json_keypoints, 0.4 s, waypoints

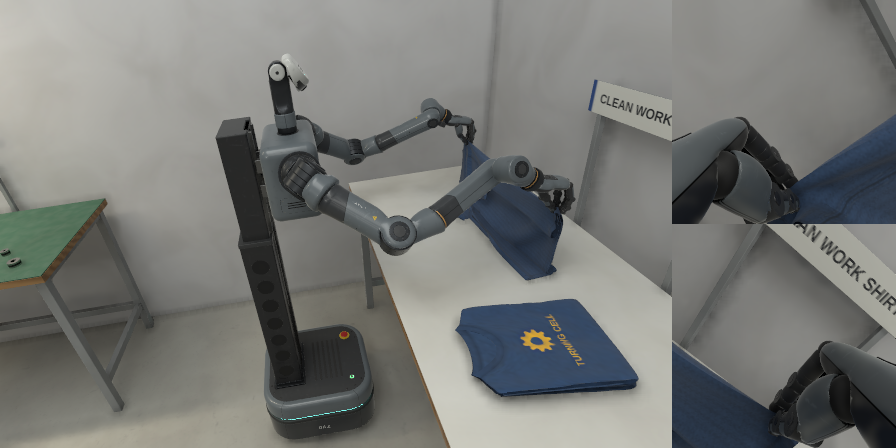R 787 -293 1044, 32 1 -95, 95 3 32, 0, tips 16 37 125, 24 52 125, 6 53 125, -13 48 121. L 775 306 1046, 33 1 -94, -94 -1 -33, 0, tips 16 -36 124, 24 -52 125, 6 -53 126, -13 -48 121. Base. Camera 94 -1243 1655, 5 86 -51, 99 -12 -11
{"right": {"points": [747.7, -293.9, 1157.4, 777.2, -293.2, 1040.6, 796.1, -292.6, 1047.1], "thumb": [16.2, 36.6, 124.9], "index": [23.9, 51.6, 125.3], "middle": [5.6, 53.3, 125.5], "ring": [-12.6, 48.0, 121.2]}, "left": {"points": [735.7, 304.9, 1159.1, 765.5, 305.5, 1042.4, 784.8, 305.8, 1049.1], "thumb": [16.0, -35.6, 124.5], "index": [23.9, -52.3, 125.4], "middle": [5.6, -52.9, 125.7], "ring": [-12.6, -47.6, 120.9]}, "base": [0.0, 0.0, 0.000]}

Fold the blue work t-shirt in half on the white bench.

{"right": {"points": [751.9, -294.0, 1160.1, 782.7, -293.3, 1043.6, 802.1, -292.7, 1050.6], "thumb": [19.2, 61.3, 116.0], "index": [22.8, 38.5, 120.3], "middle": [5.6, 46.4, 122.2], "ring": [-12.7, 48.7, 121.2]}, "left": {"points": [741.0, 304.8, 1161.5, 772.1, 305.5, 1045.2, 791.0, 305.8, 1051.9], "thumb": [19.1, -58.1, 116.3], "index": [22.9, -40.0, 120.3], "middle": [5.6, -45.1, 121.9], "ring": [-13.1, -48.1, 120.8]}, "base": [0.1, 0.0, 0.000]}
